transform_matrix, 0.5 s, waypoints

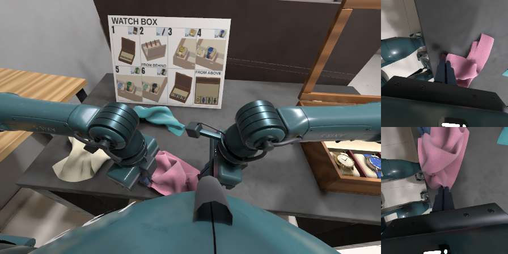R 287 -12 45, 0 34 -94, 100 1 1, 2. L 270 140 24, 0 -3 -100, 95 -32 1, 2. Base. Head 6 49. Camera 107 8 429, 66 7 -75, 10 -100 0
right matrix: -0.010 1.000 0.004 0.287 0.942 0.008 0.336 -0.012 0.336 0.007 -0.942 0.045; gripper: 0.002
left matrix: 0.320 0.948 0.004 0.270 0.947 -0.319 -0.033 0.140 -0.030 0.015 -0.999 0.024; gripper: 0.002
base: 0.000 0.000 0.000
head: 0.100 0.851

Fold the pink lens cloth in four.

right matrix: -0.010 1.000 0.006 0.296 0.948 0.008 0.318 -0.005 0.318 0.009 -0.948 0.068; gripper: 0.000
left matrix: 0.274 0.962 0.000 0.284 0.956 -0.272 -0.111 0.159 -0.107 0.031 -0.994 0.061
head: 0.101 0.851
